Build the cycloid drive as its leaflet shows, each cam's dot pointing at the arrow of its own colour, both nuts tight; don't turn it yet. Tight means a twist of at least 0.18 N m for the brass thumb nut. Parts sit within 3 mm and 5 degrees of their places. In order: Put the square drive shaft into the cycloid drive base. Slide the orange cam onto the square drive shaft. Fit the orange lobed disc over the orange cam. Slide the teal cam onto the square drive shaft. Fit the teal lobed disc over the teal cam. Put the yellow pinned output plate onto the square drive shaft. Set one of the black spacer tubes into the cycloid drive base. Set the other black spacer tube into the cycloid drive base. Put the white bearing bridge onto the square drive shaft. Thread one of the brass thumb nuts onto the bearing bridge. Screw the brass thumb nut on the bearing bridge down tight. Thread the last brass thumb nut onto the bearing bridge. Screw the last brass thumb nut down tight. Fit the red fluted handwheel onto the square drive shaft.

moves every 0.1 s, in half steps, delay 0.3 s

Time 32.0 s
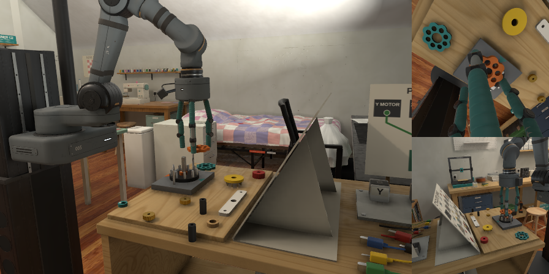C512 R487553474501600500587499450075e437448485

R487506491
R496502498
hold
hold
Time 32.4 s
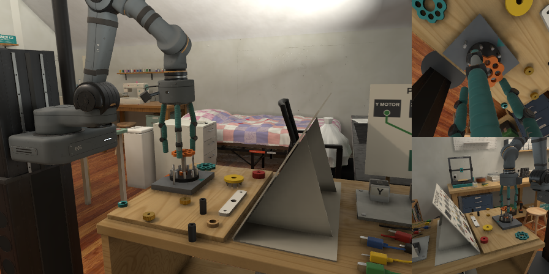C512 R480555470500600500591500458075e433448482

hold
R500504500
R500508500
R500514500
R500518500
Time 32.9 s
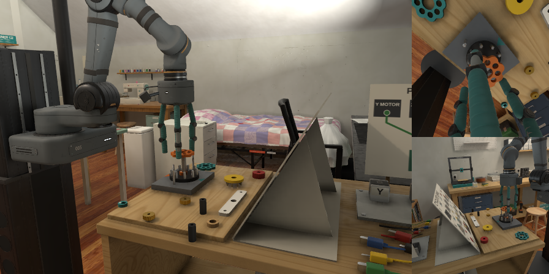C512 R479555470500600500591500458075e433448482

R500520500
R500522500
R500522500
R500518500
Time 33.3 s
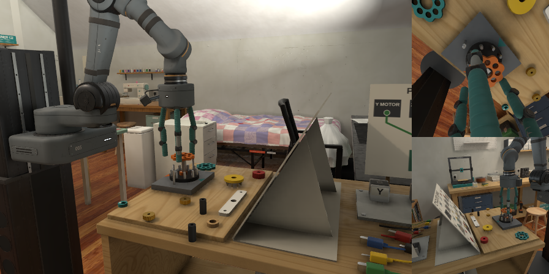C512 R480559470500600500591500458075e435448482

R500514500
R500508498
R500504500
hold
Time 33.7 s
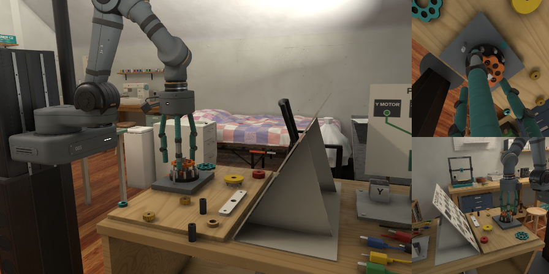C512 R480563470500600500591500458075e438449481

R500500500
hold
hold
R500504500
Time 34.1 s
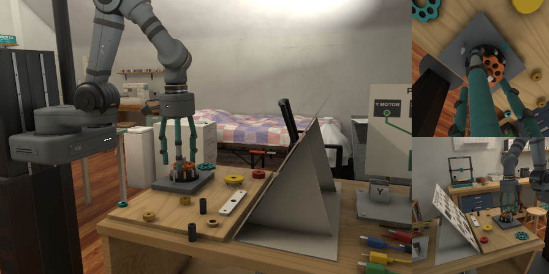C512 R480564469500600500591500458075e439449481

R500508500
R500510500500500502500
R500510500
R500508500502500504500
R500508500504500506500
R500506498503500508500
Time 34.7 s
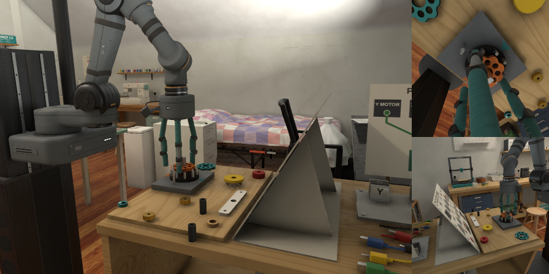C512 R480566469499600500591501458075e441450480

R500504498504500506500
R500504498
hold
R500504500
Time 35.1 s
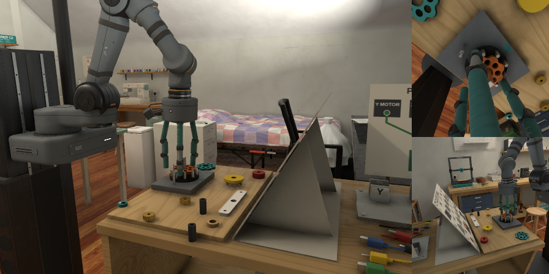C512 R480567469494600503590507458075e445451478

hold
hold
R498504500
R498504500498500498500
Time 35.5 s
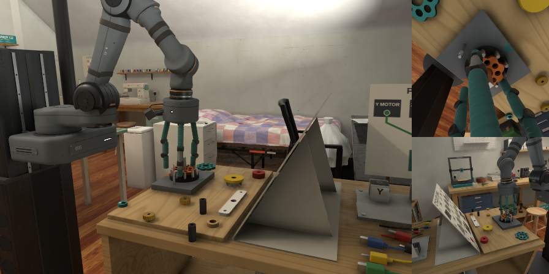C512 R480568469494600503590507458075e445451478

R498504500496500494500
R498504500497500492500
R498504500496500494500
R498504500
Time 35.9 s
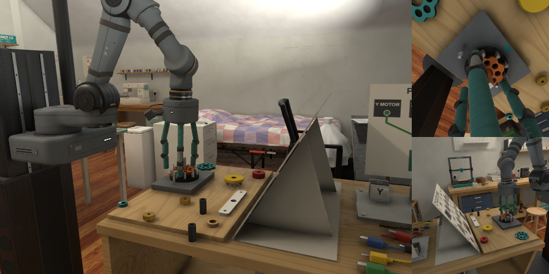C512 R480568469496600502590504458075e443451479

hold
hold
R498500500
hold
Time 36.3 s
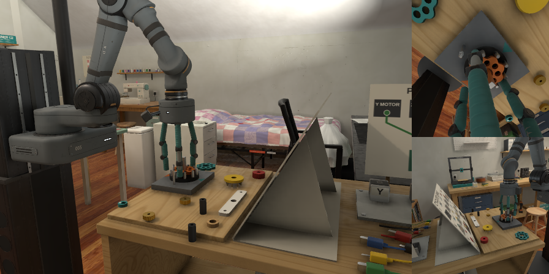C512 R480568469500600500591499457075e442450480

hold
R496502500
R498502498
hold
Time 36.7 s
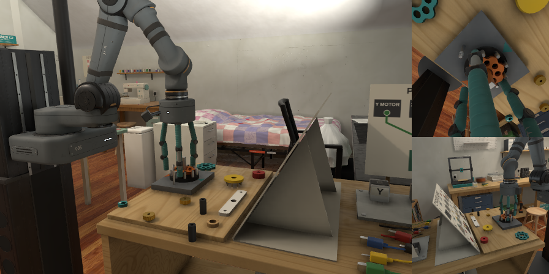C512 R480568469500600500591500458075e442450480

R500502500
hold
R500502502
hold
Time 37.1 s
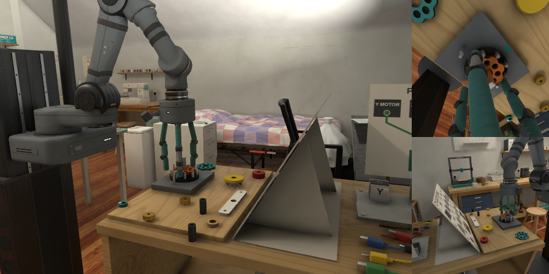C512 R480568469500600500591500457075e442450480

R498504502
R496504502
R496504500
R498502498
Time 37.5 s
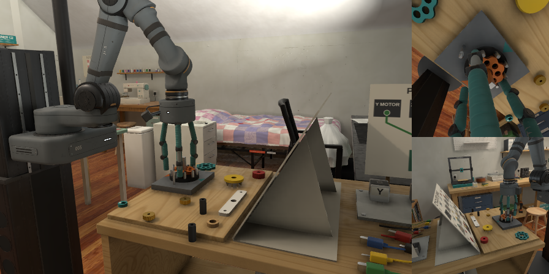C512 R480568470500600499591500457075e442450480

hold
R498504500
hold
R498502500
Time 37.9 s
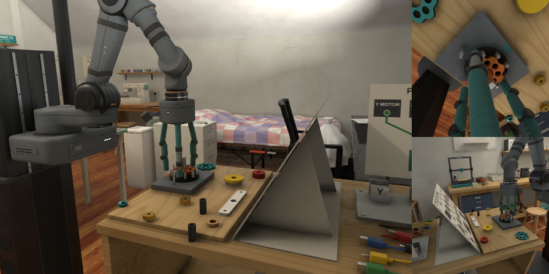C512 R480568470500600500591500457075e442450480

hold
hold
R498498500
R498496500
R498494500
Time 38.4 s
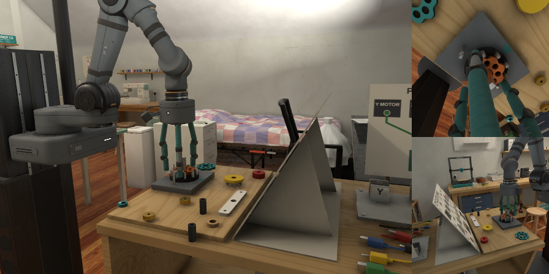C512 R480569470500600500591500458075e442450480

R498492500
hold
hold
hold
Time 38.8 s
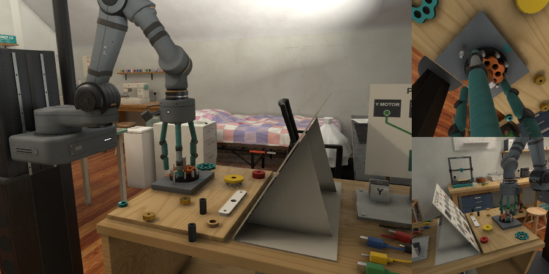C512 R480567470500600500591500458075e441450480

R498490500
R498478500
R498466500
R498456500
R500450498
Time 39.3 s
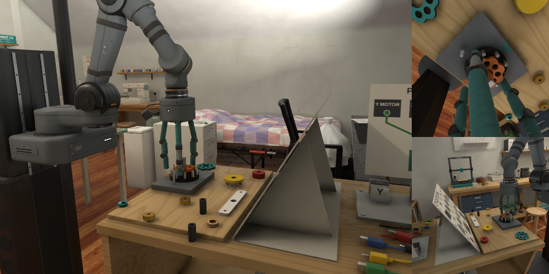C512 R480566470500600500591500458075e439449481

R500450496
R495456484
R488466469502500502500
R480482448504500502500
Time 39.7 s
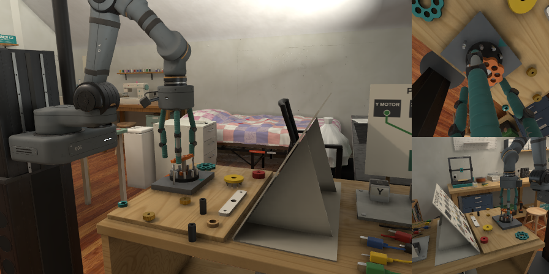C512 R479556469500600500591500458075e432448482

R473496432504500502500
R469508424504500502500
R465516423502500504500
R465528423502500504500
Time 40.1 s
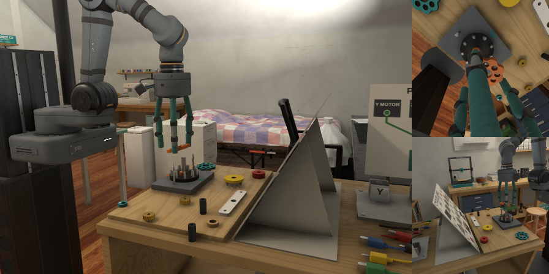C512 R476550461499600501591501458075e428447477

R467540423502500502500
R473550432502500502500
R476554444
R484554465
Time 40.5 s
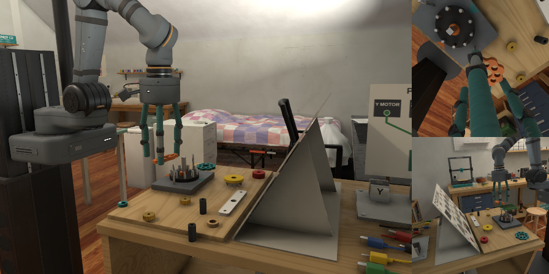C512 R468555444496600504591505458075e430449465

R493552483498500500500
R498548494
R500542500
R500530500
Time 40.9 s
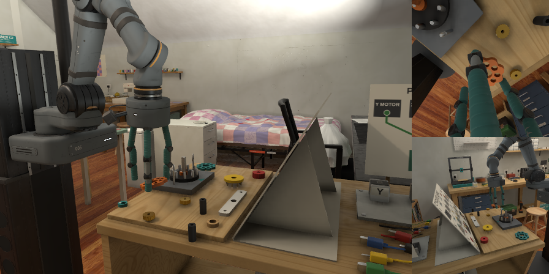C512 R464567433495600506591507458075e435453455

R500518500
R500508500
R500502502
hold
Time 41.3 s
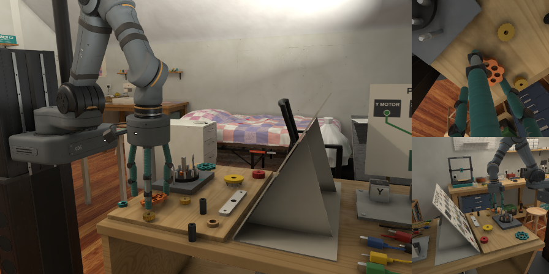C512 R464575433495600505591507458075e439455452

hold
R502500498503502510500
R504500498509504519500
R504500500507502517500
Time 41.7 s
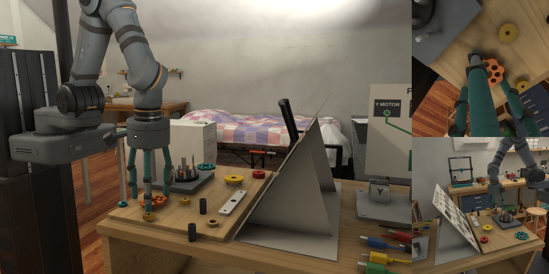C512 R464576433495600505591506458075e439455452

R502500500503500508500
R498500502502500504500
hold
R500502498
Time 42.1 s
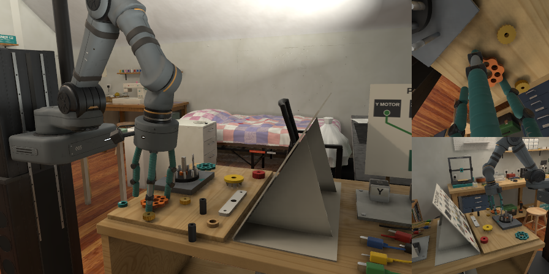C512 R464575433484598509589518457075e445459450

hold
R500502500
hold
R500502500502500500510
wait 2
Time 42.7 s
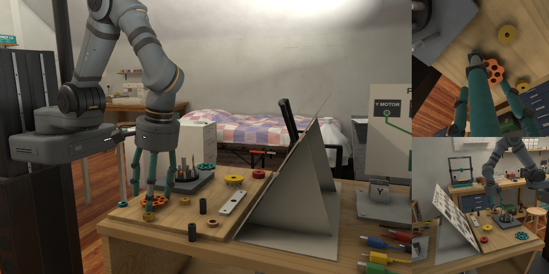C512 R464575433484598509588519457075e445459450

hold
R500500500
hold
hold
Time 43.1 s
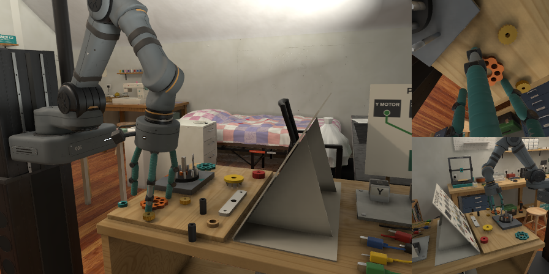C512 R464575433484598510588519457084e445459449

R500494500
R500486500500500498500
R498480500496498496500
R498478500495498492503
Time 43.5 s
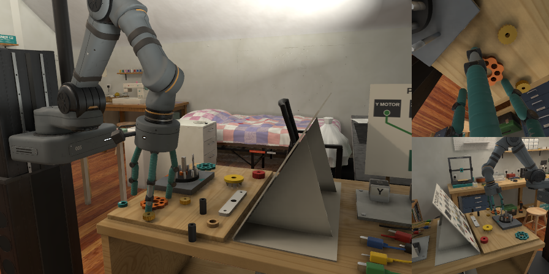C512 R464575433484598510588519457085e445459449

R498482502495496490500
R496488502493496487504
R498494500491496487500
R498498500493494487500
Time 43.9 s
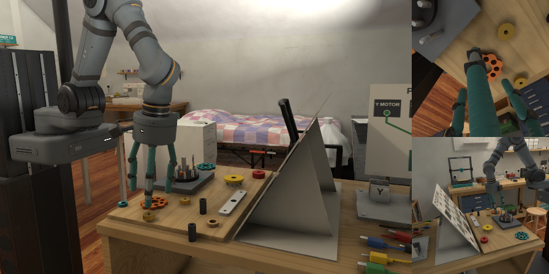C512 R464571433488599507590514458086e439455453

R498500502495496490500
R498500500496498494500
hold
hold
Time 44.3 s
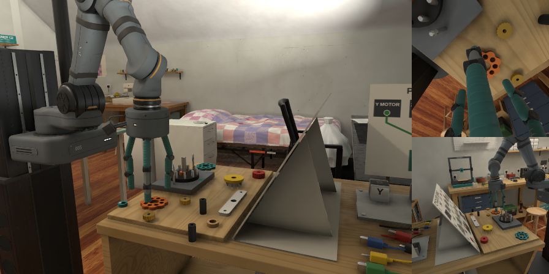C512 R463570433498600501592502461089e434452457

R500504500500498500500
R500510500500496500500
R498516500500496500500
R500518500
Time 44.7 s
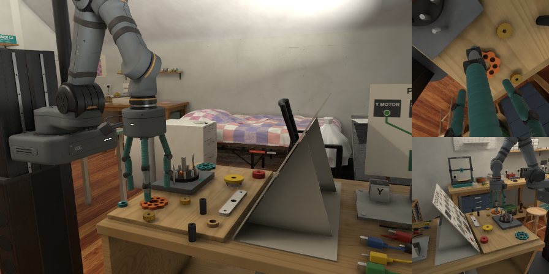C512 R463570433500600500592500461089e433452457

R500520500500498500500
R500520500
R500516500
R500510500
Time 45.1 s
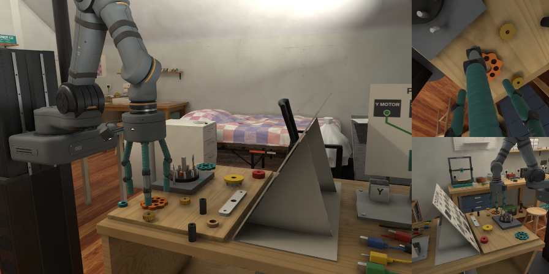C512 R463573433500600500593500464089e436453455

hold
hold
R500500500
hold
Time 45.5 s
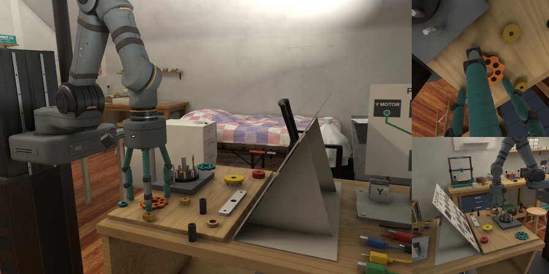C512 R463577433500600500593500464089e437454454

R500500500500500500482
hold
hold
hold
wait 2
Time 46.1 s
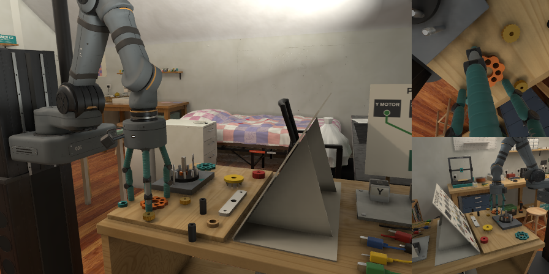C512 R463577433500600500593500464081e437454454

hold
hold
R500500500500500500506
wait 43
R500492500
R500480500
R500464500
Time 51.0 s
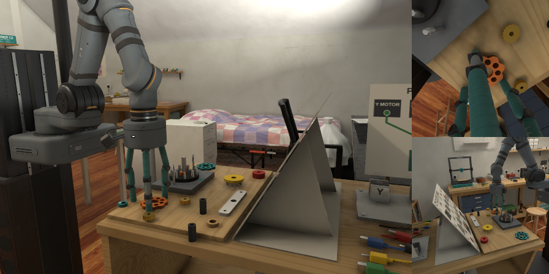C512 R463577433500600500593500464075e437454454

R500452502
R503442510
R510438523e473484544
R519440543500502500500
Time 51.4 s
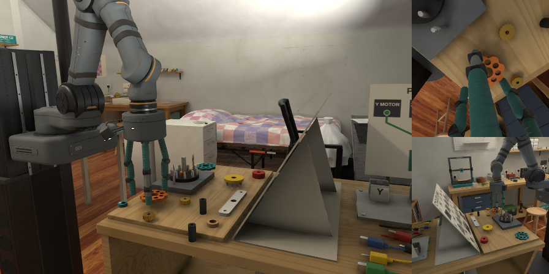C512 R463569433500600500593500464075e432451457

R528446560500504502500
R531458572
R535472577502504502500
R537488579502504500500
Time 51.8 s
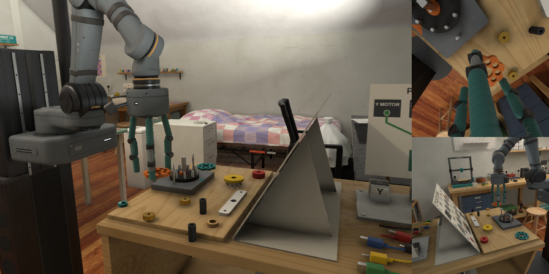C512 R467556441500600499593499463075e426448468

R535502579
R531512572502502500500
R528514564502504500500
R521510546
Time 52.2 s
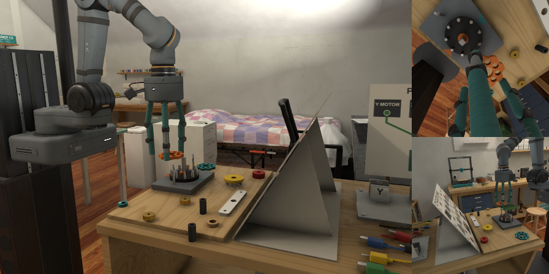C512 R475552459500600499592500461075e428447478

R512506529
R505504512
hold
hold
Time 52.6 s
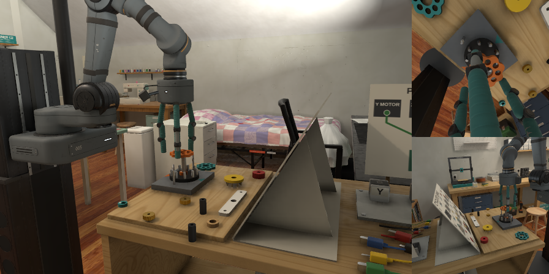C512 R479555469499600500591501459075e433448482

hold
R500502500
R500508500
R500514500
R500518500
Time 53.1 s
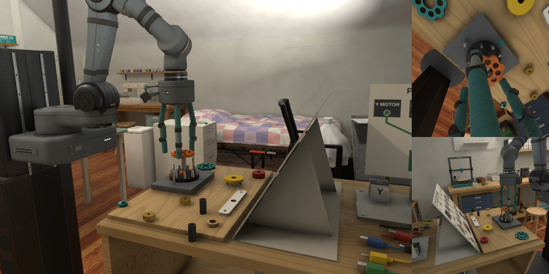C512 R479555470500600500591500459075e433448482

R500520500
R498522500
R500522500
R500518500
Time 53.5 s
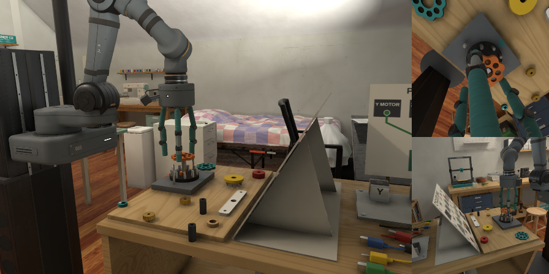C512 R479558470499600500591501459075e435448481

R500514500
R500508498
R500504498
hold
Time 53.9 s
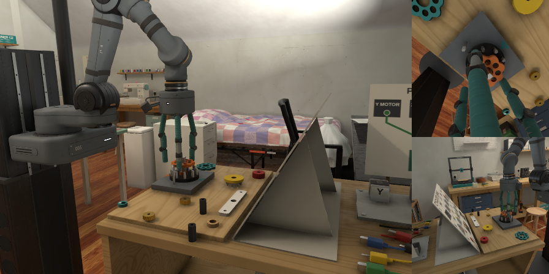C512 R479563470499600500591501459075e438449481

hold
hold
R500504500
R500508500
R500510500
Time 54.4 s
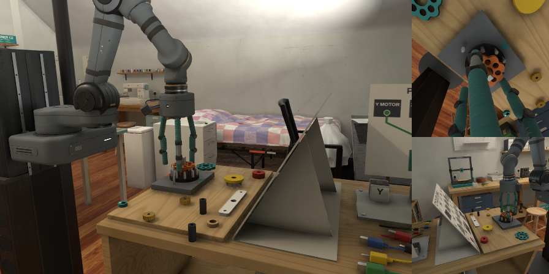C512 R479564469500600500591500459075e438449480

R500510500500500502500
R500508500502500506500
R502508500504500506500
R502506498504500506500
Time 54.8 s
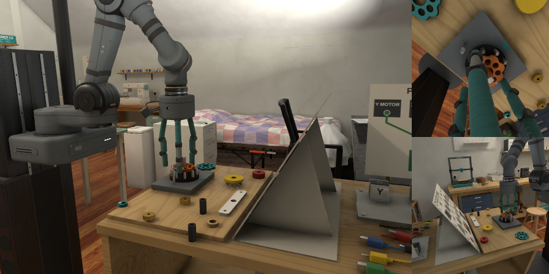C512 R479566469499600500591501459075e440450480

R502504498502500506500
hold
R502504500500500500500
hold
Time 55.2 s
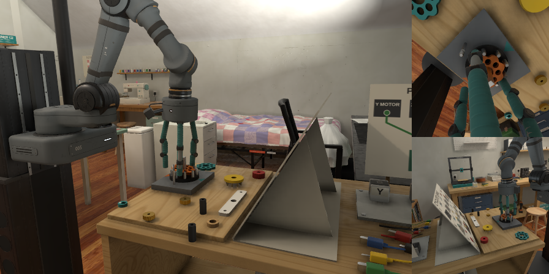C512 R479567469493600503591507459075e445451478

R500504500
hold
R498504500
R498504500498500498500
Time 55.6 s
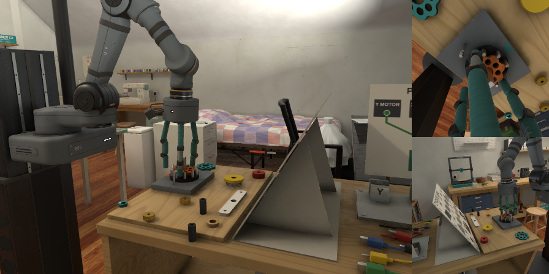C512 R480567469494600503591507459075e445451478

R498506500496500494500
R498506500497500492500
R500506500498500494500
R500504500
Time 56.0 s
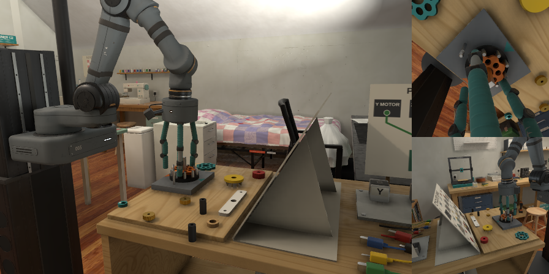C512 R479568469497600501591504459075e443451479

R500502500500500500500
hold
hold
hold
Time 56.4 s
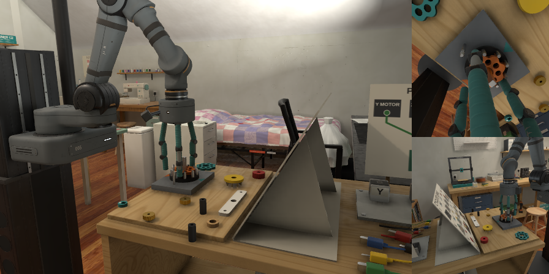C512 R479568470500600500591500459075e442450480

R500500500
R498500500
hold
R500502498
hold
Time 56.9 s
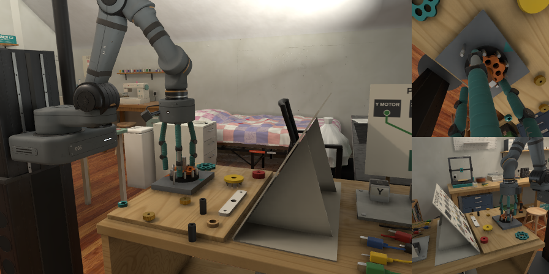C512 R479568469500600500591501459075e442450480

R502500500
R504500500
R502500502
R500500502
